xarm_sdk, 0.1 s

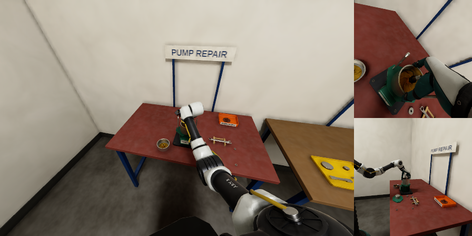R 638 -344 175, 0 1 -100, 98 -21 0, 90, tips 16 -6 124, 23 101 126, 6 97 126, -10 43 56, -22 42 51. Base. Camera 74 -37 733, 73 -30 -62, -38 -92 0
arm.set_servo_cartesian([637.7, -344.5, 174.9, 179.9, -0.3, 77.7])
arm.set_gripper_position(800)
arm.move_thumb(15.8, -6.1, 124.4)
arm.move_index(23.3, 101.0, 125.7)
arm.move_middle(5.8, 97.5, 125.5)
arm.move_ring(-10.0, 43.2, 56.0)
arm.move_little(-22.0, 41.6, 50.8)
base.move(0.0, 0.0, 0.0)

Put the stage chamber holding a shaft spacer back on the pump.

arm.set_servo_cartesian([637.7, -344.3, 175.1, 180.0, -0.3, 77.7])
arm.set_gripper_position(676)
arm.move_thumb(15.9, 5.4, 125.4)
arm.move_index(22.8, 96.5, 126.7)
arm.move_middle(6.3, 92.0, 125.6)
arm.move_ring(-10.2, 43.1, 55.8)
arm.move_little(-21.6, 41.6, 50.8)
base.move(0.0, 0.1, 0.0)
